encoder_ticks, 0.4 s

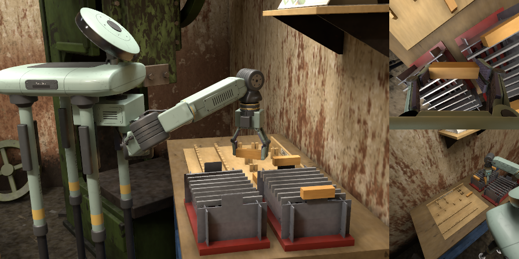R joints 68 110 -66 102 -64 107 -34, 653 -89 193, 0 0 -100, 97 -23 0, 89. Torso joints 612. Base. Camera 775 -1408 630, -22 94 -26, 98 22 -3
2819,3298,1297,3212,1316,3269,1665,89,612,0,0,2048

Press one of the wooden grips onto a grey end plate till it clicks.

2926,3291,1288,3151,1287,3290,1335,80,613,0,0,2048
